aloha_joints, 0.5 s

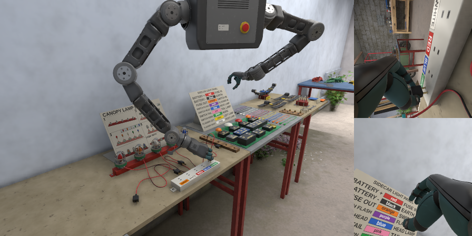R joints -35 82 -37 135 -71 -55 122, 318 -272 326, 57 10 -82, 80 15 58, 42, tips 15 18 124, 24 75 126, 6 75 125, -10 40 66. L joints 0 46 -105 83 -12 22 -69, -110 103 61, 28 -75 -60, 93 37 -3, 8, tips 14 -31 124, 16 -63 125, 7 -45 63, -10 -43 56. Torso joints 670. Base. Camera -951 530 588, 90 -28 -32, -31 -95 -2
[-0.008, 0.799, -1.839, 1.453, -0.202, 0.392, -1.198, 0.09, 0.014, -0.031, 0.124, 0.016, -0.063, 0.125, 0.007, -0.045, 0.063, -0.010, -0.043, 0.056, -0.617, 1.433, -0.639, 2.349, -1.235, -0.964, 2.134, 0.44, 0.015, 0.018, 0.124, 0.024, 0.075, 0.126, 0.006, 0.075, 0.125, -0.010, 0.040, 0.066, 0.670, 0.000, 0.000, 0.000]

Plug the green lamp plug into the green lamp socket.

[0.471, 0.594, -2.392, 1.716, 0.041, -0.194, -0.702, 0.00, 0.019, -0.061, 0.111, 0.021, -0.033, 0.110, 0.007, -0.045, 0.062, -0.010, -0.043, 0.055, -0.618, 1.434, -0.640, 2.350, -1.235, -0.964, 2.134, 0.43, 0.015, 0.018, 0.124, 0.024, 0.075, 0.126, 0.006, 0.075, 0.125, -0.010, 0.040, 0.066, 0.669, 0.000, 0.000, 0.000]
